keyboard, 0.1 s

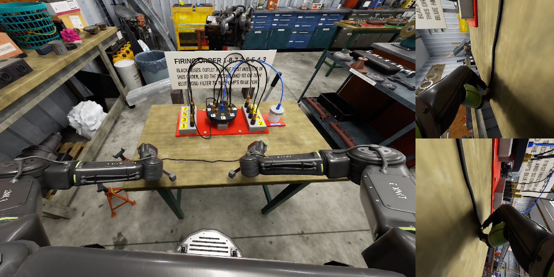R 264 556 369, 75 64 14, -17 -3 99, 1, tips 15 34 124, 16 57 125, 7 44 65, -10 41 58, -21 40 52. L -307 556 354, -75 64 13, -15 3 -99, 1, tips 14 -35 124, 16 -57 126, 7 -44 65, -10 -40 58, -21 -40 53. Base. Head 3 49. Camera 569, 0 76 65, 100 0 0

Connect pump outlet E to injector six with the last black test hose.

R> r7 j1 x1 thumb -1 -7 4 index -1 7 4 L> r6 l1 x1 thumb 0 5 3 index -1 -6 4
